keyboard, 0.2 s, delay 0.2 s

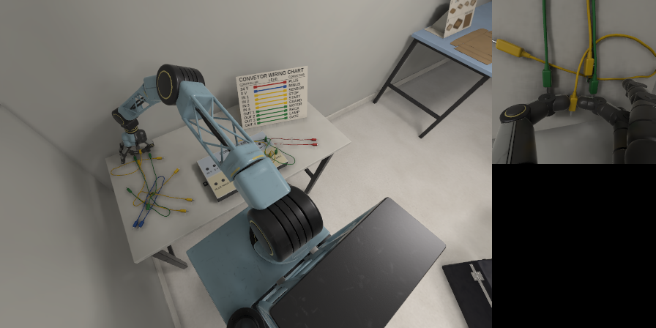R -593 957 678, -16 98 -8, -89 -17 -42, 9, tips 0 -18 157, 30 95 176, 0 14 160, -30 94 176. Base. Head -37 58. Camera 970, 0 85 53, 100 0 0

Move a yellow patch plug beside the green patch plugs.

> z7 thumb 0 -5 1 index 0 5 -2 middle 0 5 0 ring 0 5 -2
